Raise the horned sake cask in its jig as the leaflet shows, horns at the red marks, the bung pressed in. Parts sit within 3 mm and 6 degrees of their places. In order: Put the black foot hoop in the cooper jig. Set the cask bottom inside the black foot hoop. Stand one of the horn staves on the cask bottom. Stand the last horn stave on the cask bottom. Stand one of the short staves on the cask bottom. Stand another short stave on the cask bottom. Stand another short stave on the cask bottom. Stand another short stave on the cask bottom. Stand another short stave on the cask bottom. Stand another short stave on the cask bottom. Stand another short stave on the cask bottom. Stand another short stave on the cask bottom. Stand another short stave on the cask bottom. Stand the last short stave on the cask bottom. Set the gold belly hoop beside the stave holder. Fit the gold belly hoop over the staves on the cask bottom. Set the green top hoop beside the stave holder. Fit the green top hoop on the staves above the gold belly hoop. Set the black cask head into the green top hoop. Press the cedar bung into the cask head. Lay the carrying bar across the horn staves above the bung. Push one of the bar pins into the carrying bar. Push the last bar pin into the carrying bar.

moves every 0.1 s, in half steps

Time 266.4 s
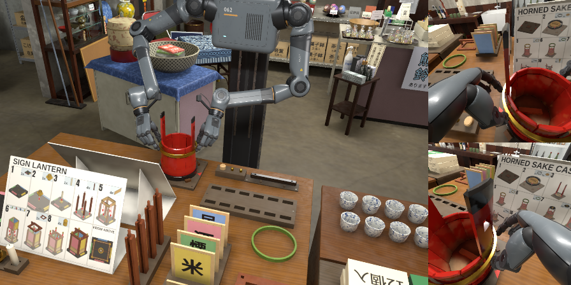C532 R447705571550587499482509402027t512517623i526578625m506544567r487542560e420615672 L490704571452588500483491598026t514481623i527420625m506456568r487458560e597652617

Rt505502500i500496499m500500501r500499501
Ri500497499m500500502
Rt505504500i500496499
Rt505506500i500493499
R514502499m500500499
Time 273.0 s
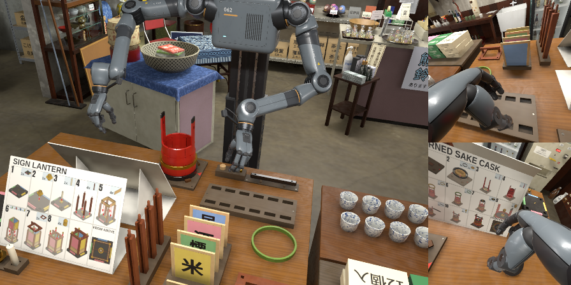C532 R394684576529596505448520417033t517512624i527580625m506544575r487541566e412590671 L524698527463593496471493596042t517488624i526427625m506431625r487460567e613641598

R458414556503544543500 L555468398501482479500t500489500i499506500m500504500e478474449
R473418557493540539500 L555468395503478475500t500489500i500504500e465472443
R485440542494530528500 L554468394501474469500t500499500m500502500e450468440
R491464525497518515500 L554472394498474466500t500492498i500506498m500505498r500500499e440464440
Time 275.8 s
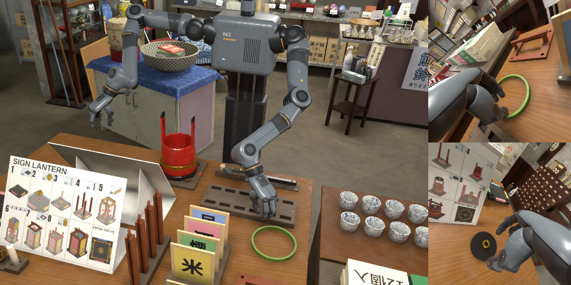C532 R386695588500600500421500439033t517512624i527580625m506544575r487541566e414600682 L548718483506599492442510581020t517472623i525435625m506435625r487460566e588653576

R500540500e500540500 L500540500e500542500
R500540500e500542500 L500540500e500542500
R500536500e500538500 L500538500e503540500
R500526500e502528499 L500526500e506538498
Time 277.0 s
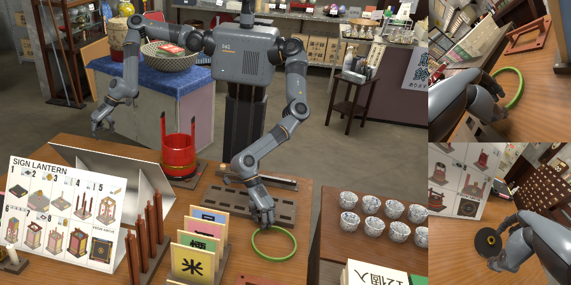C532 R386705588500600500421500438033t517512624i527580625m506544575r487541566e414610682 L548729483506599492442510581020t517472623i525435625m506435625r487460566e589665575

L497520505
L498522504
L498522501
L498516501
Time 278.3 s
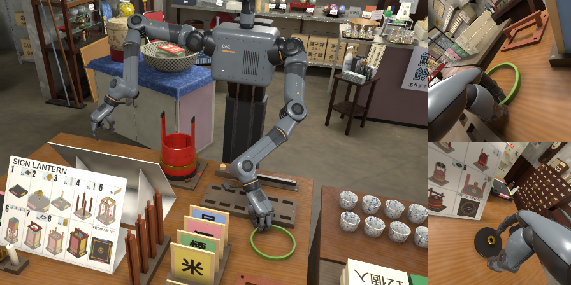C532 R386705588500600500421500438033t517512624i527580625m506544575r487541566e414610682 L547734484506599492442510581006t517466624i524444625m506443625r487460566e586666576

Lt500496500i499506499m500505500
Lt500499500i500502500m500506500
Lt501484495i499508497m500506497r500500499
Lt503471487i499515493m500511492r500500497
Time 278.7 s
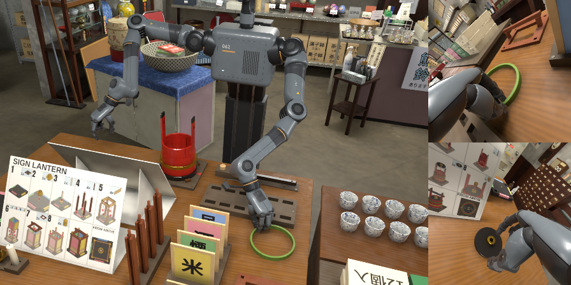C532 R386705588500600500421500438033t517512624i527580625m506544575r487541566e414610682 L547734484506599492442510581002t517465624i524447625m506446625r487460566e586666576

Lt505462480i498519490m500515489
Lt505464482r500500497
Li498520490m500516491r500500497
R500500500
Lt506466482r500500497
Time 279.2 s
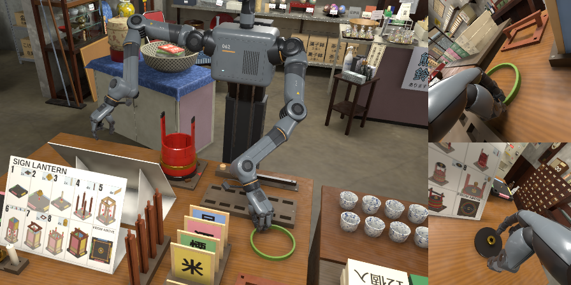C532 R386705588500600500421500438033t517512624i527580625m506544575r487541566e414610682 L547734484506599492442510581000t516463623i524446625m506446624r487460561e586666576

hold
Lr500500497
L500498500
L500490500
L500480500r500499499
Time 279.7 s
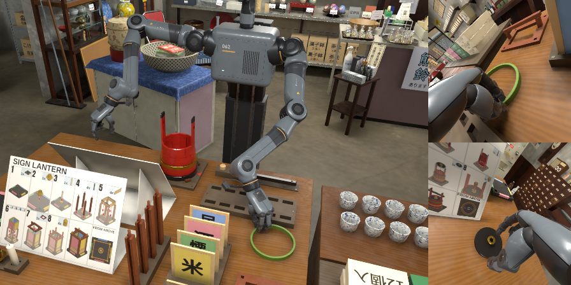C532 R386705588500600500421500438033t517512624i527580625m506544575r487541566e414610682 L547733484506599492442510581000t516462623i524446625m506446624r487460558e587666576

L500466503
L499452511
L492446535i498521490r500499499
L483450562499504498500
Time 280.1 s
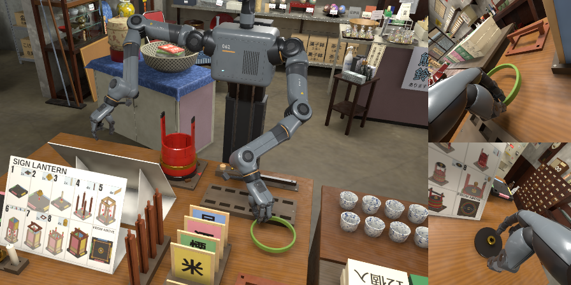C532 R386705588500600500421500438033t517512624i527580625m506544575r487541566e414610682 L546724487506599492442510581000t516462623i524446625m506446624r487458557e592667577

L475458591498516497500e561520526
L470470613498526497500e570522534
L470482626496534498500e568522541
L468494627496538498500e562520543
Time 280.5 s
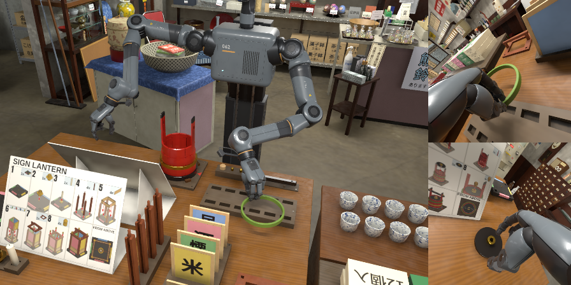C532 R386705588500600500421500438033t517512624i527580625m506544575r487541566e414610682 L540717509505599487457514589000t516462623i524446625m506446624r487458557e606671584

L467504626498542497500e555516541
L468514617499542498500e547512537
L475526594499534498500e535508531
L482534565499524498500e523506523
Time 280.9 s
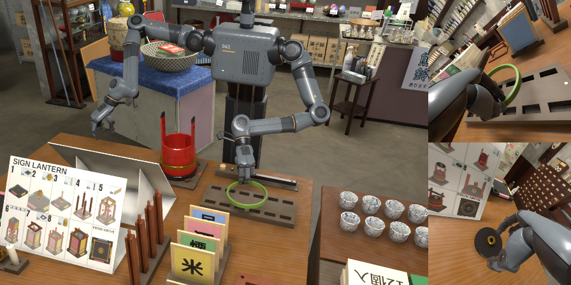C532 R386705588500600500421500438033t517512624i527580625m506544575r487541566e414610682 L534720533503599483485517597000t516462623i524446625m506446624r487458557e616674591

L490532533500514500500t507466483r500499500e510504513
L496526511
hold
L500504500
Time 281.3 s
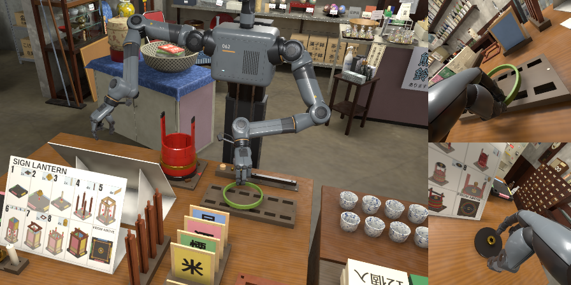C532 R386705588500600500421500439033t517512624i527580625m506544575r487541566e414610682 L533725538502599483491517598000t517462623i524446625m506446624r486457557e617675593

hold
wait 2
L500500500
L500502500
L500506500501500502500
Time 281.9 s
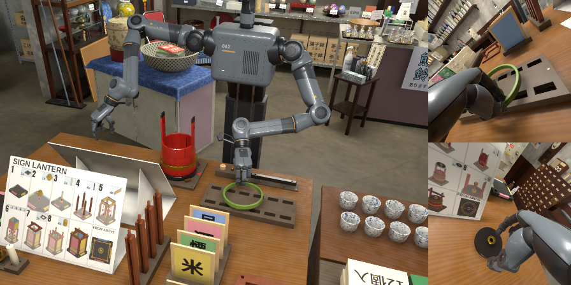C532 R386705588500600500421500438033t517512624i527580625m506544575r487541566e414610682 L533725538502599483491517598000t517462623i524446625m506446624r486457557e617675593

L500508500
L500510497501500502500
L499510498
L499510498503500500500
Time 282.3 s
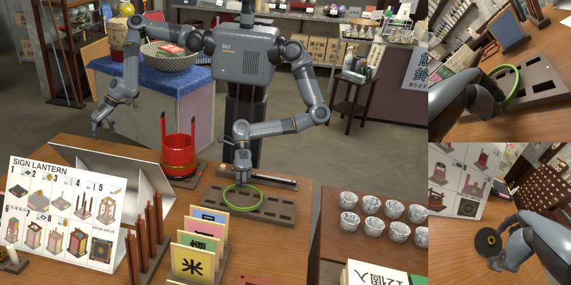C532 R386705588500600500421500438033t517512624i527580625m506544575r487541566e414610682 L532727537501599484491516598000t517462623i524446625m506446624r486457557e617675594

L500510500
L502510499501500502500
L502510499501500502500
L500500500500500500500
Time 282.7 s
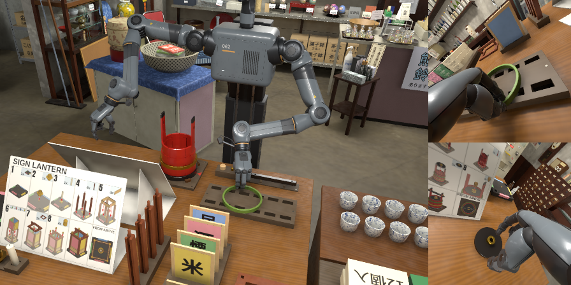C532 R386705588500600500421500438033t517512624i527580625m506544575r487541566e414610682 L532729537500599486490514599000t517462623i524446625m506446624r486457557e617676594

hold
hold
hold
hold
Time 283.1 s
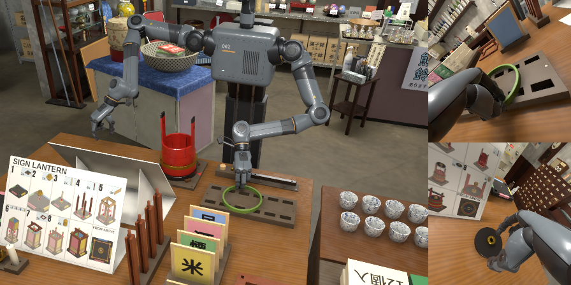C532 R386705588500600500421500438033t517512624i527580625m506544575r487541566e414610682 L532729537500599486491514599000t517462623i524446625m506446624r486457557e617676594

hold
Lt506471486i498519491m500514492
L502500499501500502500t502487496i499508497m500506497
Lt500501500i500499500m500499500
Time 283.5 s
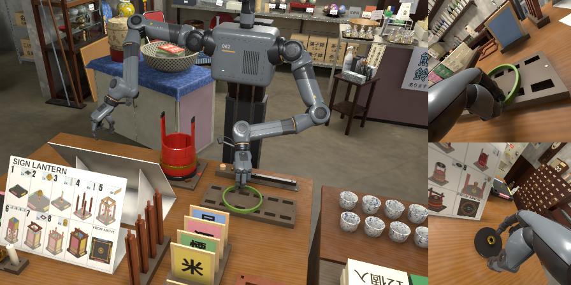C532 R386705588500600500421500438033t517512624i527580625m506544575r487541566e414610682 L532729537500599486490514599001t517463623i524446625m506446624r486457557e617676594

Lt500501500
Lt500501500i500498500m500498500
Lt500501500i500498500m500498500
Lt500504500i500495500m500496500
Lt500508500i501491500m500493500r500502504
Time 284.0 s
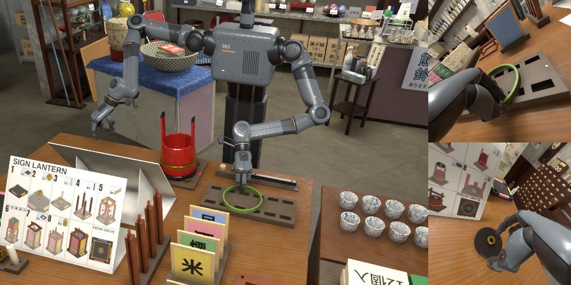C532 R386705588500600500421500439033t517512624i527580625m506544575r487541566e414610682 L532729537500599486490514599007t517466624i524442625m506442624r486457557e617676594

Lt500506500i501493499r500503506
Lt500502500r500502507
Li500499500r500501506
Lr500500504
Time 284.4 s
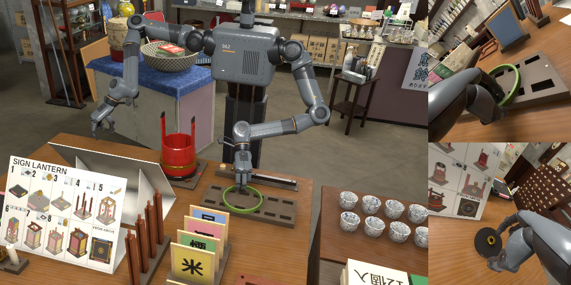C532 R386705588500600500421500438033t517512624i527580625m506544575r487541566e414610682 L532729537500599486490514599019t517471624i525435624m506436624r487460564e617676594

hold
Lr500500501
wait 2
L500486500
L500470500
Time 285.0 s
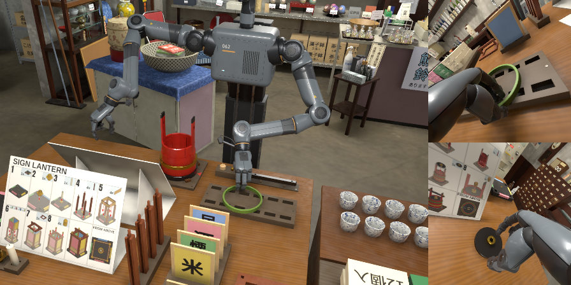C532 R386705588500600500421500438033t517512624i527580625m506544575r487541566e414610682 L532728537500599486490514599018t517470624i525435625m506436624r487460566e618675594

L498460501
L501460502
L500472500
hold
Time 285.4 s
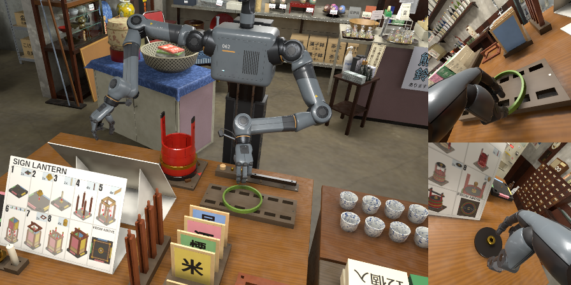C532 R386705588500600500421500438033t517512624i527580625m506544575r487541566e414610682 L532720537500599486490514599018t517470624i525435625m506436624r487460566e618674593

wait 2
Lt500501500i500499500
Lt500508502i501491502m500506495
Lt499522502i502476502m500517481
Lt500533500i503467500m500519465
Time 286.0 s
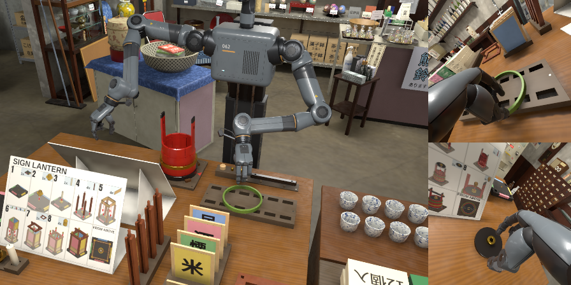C532 R386705588500600500421500438033t517512624i527580625m506544575r487541566e414610682 L532720537500599486490514599027t517478625i526426627m506444618r487460566e618674593

Lt500534497i503469497m500514463
Lt501524496m500504471
hold
Lm500499493
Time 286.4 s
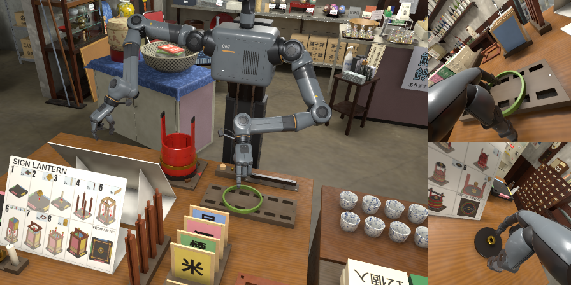C532 R386705588500600500421500438033t517512624i527580625m506544575r487541566e414610682 L532720537500599486490514599069t517512622i529395624m506457578r487460566e618674593

hold
R505498496t500504500i500496500 L506498495501502502500t500496501i500504501
R519494485t500507500i499493500 L515492480505506506500t500490502i499509501
R540488471t500501500i500499500 L530486461514514514500t500489502i499511501e551464493
